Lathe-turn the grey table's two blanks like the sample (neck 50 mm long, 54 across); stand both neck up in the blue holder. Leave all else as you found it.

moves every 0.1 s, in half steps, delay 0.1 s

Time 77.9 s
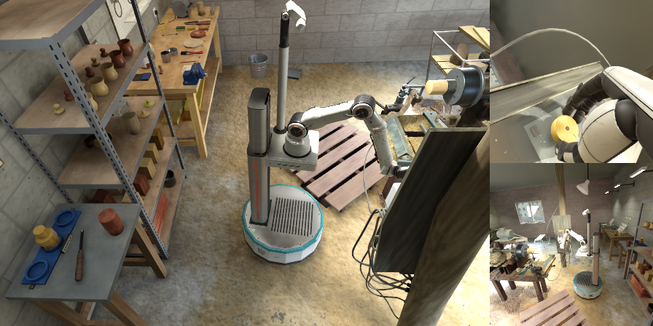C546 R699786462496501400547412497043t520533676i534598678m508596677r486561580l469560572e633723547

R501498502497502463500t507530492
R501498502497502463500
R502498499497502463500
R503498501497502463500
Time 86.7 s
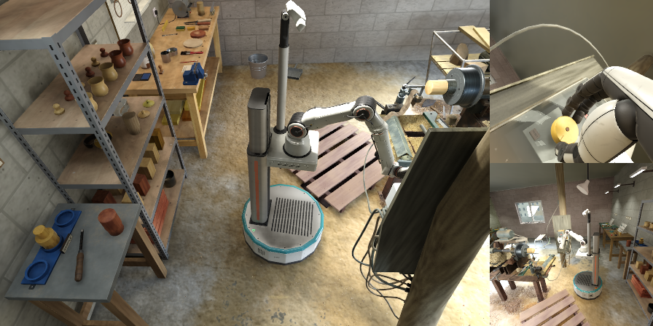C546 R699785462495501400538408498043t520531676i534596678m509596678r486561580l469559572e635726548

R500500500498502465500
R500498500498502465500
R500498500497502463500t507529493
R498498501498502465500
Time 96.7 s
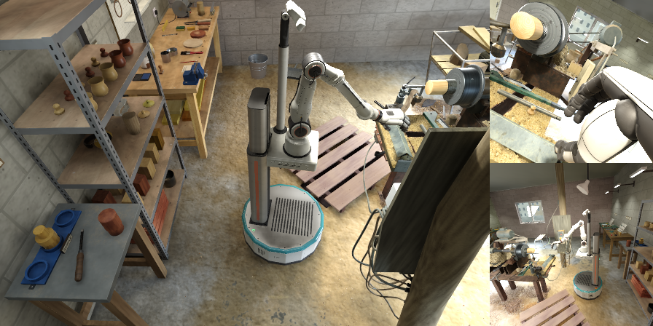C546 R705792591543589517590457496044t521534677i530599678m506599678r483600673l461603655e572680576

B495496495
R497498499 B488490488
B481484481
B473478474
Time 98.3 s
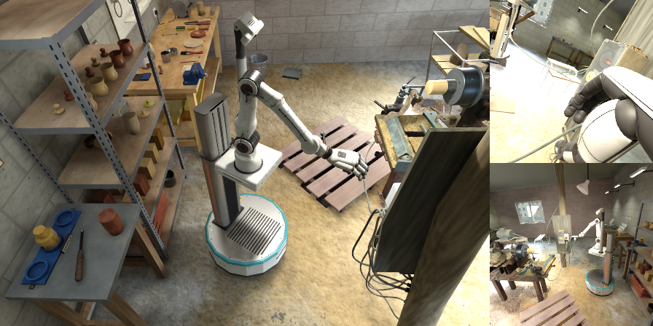C546 R622792504546589499581457459044t521534677i530599678m506599678r483600673l461603655e495680545

B466473466
B473478473
B480484480
B487490487
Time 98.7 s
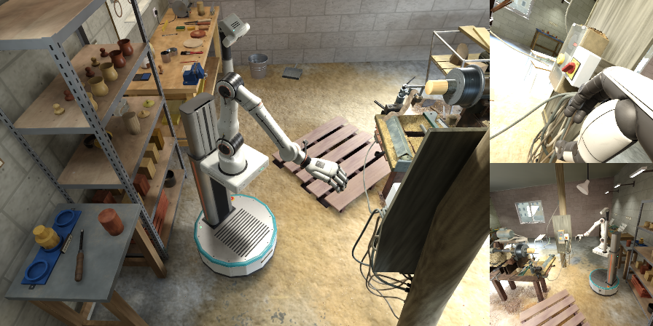C546 R594792487546589493575457450044t521534677i530599678m506599678r483600673l461603655e471680542

B495496494
B501499496
B504500493
B506500487
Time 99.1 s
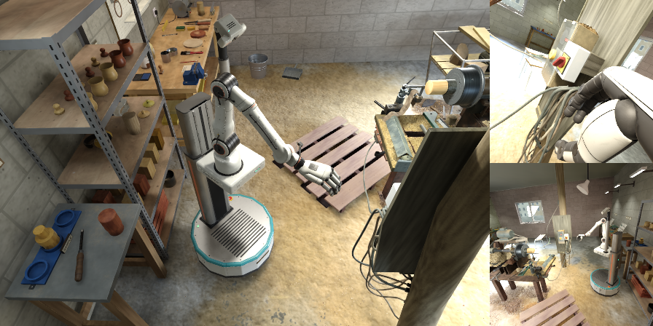C546 R590792484546589492574457448044t521534677i530599678m506599678r483600673l461603655e469680541

B509499481
B512499475
B515499470
B517499465
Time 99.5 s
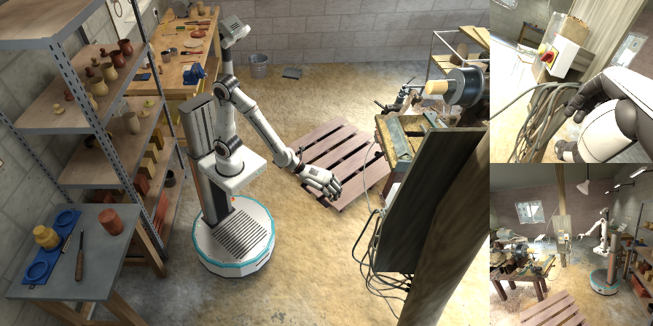C546 R588792471545589489571457444044t521534677i530599678m506599678r483600673l461603655e471680536

B519498459
B521498455
B524498450
B526497445
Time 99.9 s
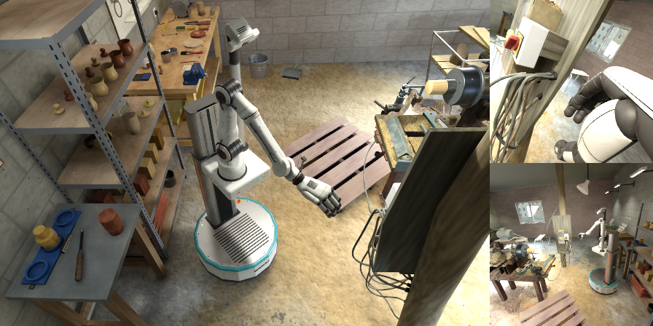C546 R583792451543589484564457436044t521534677i530599678m506599678r483600673l461603655e473680529

B529497440
B530497436
B532497433
B534496429
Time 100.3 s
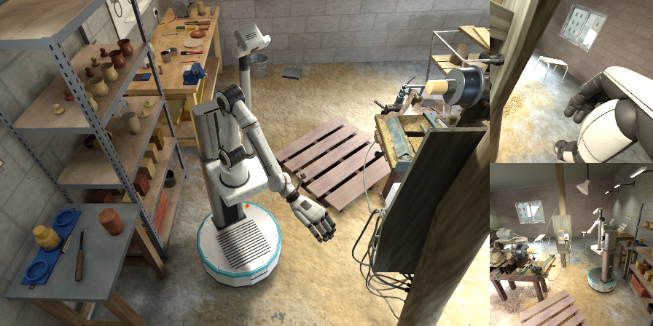C546 R567792415539589476550457424044t521534677i530599678m506599678r483600673l461603655e476680512

B535496427
B535495424
B537495421
B538496420
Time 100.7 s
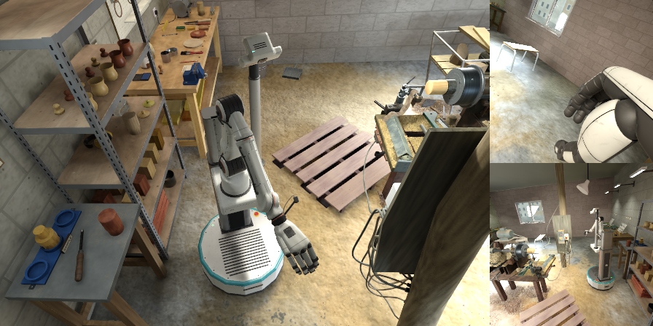C546 R541792379533589468531458415044t521534677i530599678m506599678r483600673l461603655e474680494

B539496417
B539495417
B540495416
B540495416
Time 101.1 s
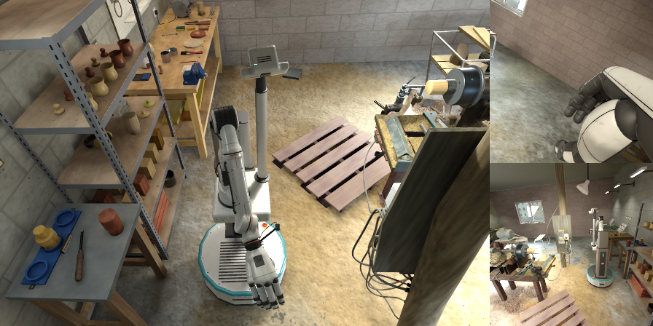C546 R509792352525589461512458410044t521534677i530599678m506599678r483600673l461603655e470680480

B540495414
B539495416
B539495417
B539495417
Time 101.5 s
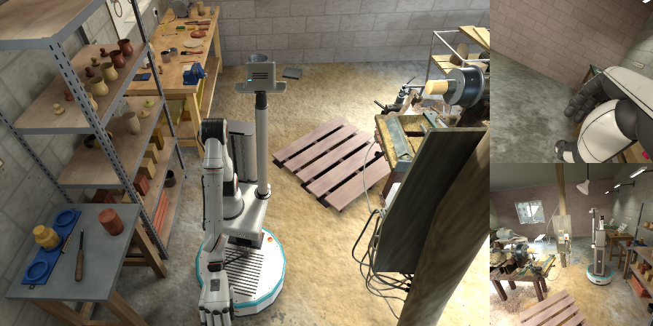C546 R459792327513589456486458411044t521534677i530599678m506599678r483600673l461603655e457680460

B539495418
B538495420
B536496424
B534496427
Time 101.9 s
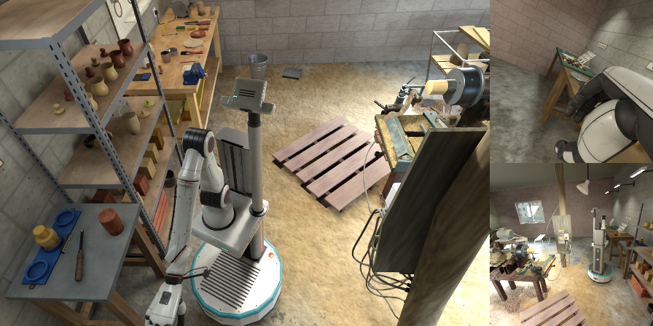C546 R412792318501589454464458417044t521534677i530599678m506599678r483600673l461603655e443680447

B533496429
B532496433
B530497437
B528497440
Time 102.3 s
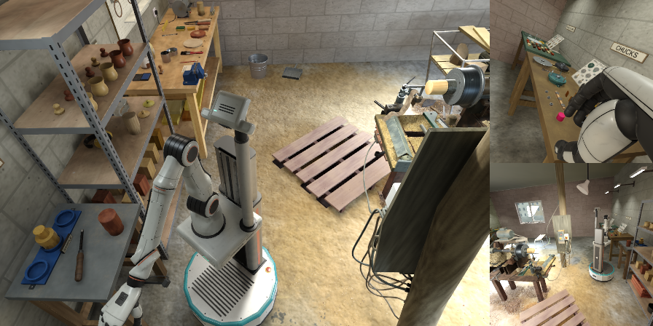C546 R371792320492589455447458426044t521534677i530599678m506599678r483600673l461603655e429680440

B526498444
B524498449
B522498455
B520498459
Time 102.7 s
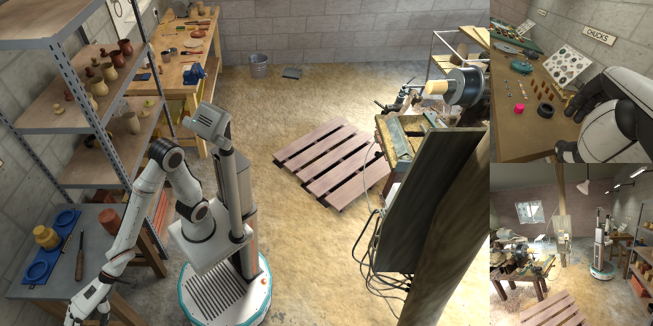C546 R344792327485589457437458435044t521534677i530599678m506599678r483600673l461603655e421680437

B517499464
B514499469
B512499475
B509499480
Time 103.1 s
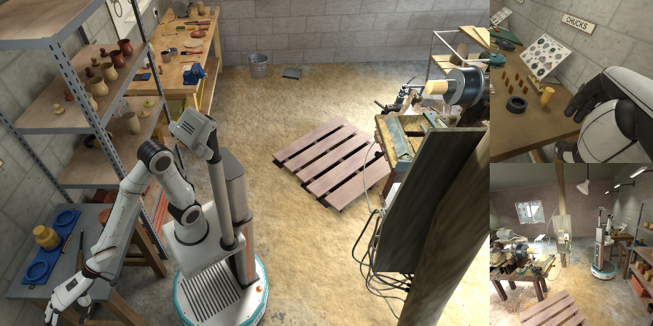C546 R322792335480589459429458443044t521534677i530599678m506599678r483600673l461603655e411680435

B506500486
B504500492
hold
hold
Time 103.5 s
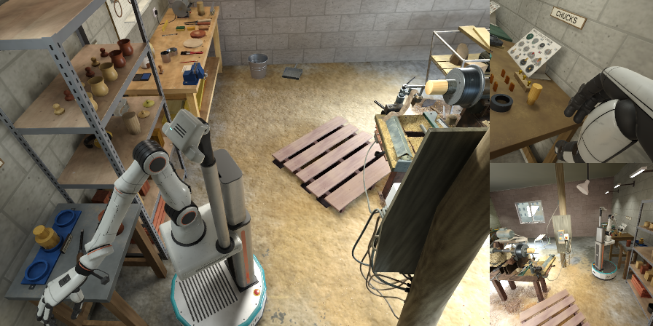C546 R315792338478589459427457446044t521534677i530599678m506599678r483600673l461603655e409680435

hold
hold
hold
hold
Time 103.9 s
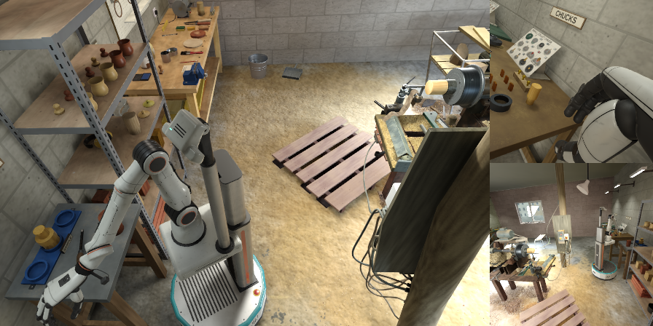C546 R315792338478589459427457446044t521534677i530599678m506599678r483600673l461603655e409680435

hold
R491508522502502499500
R481518546504506498500
R469528567504508498500
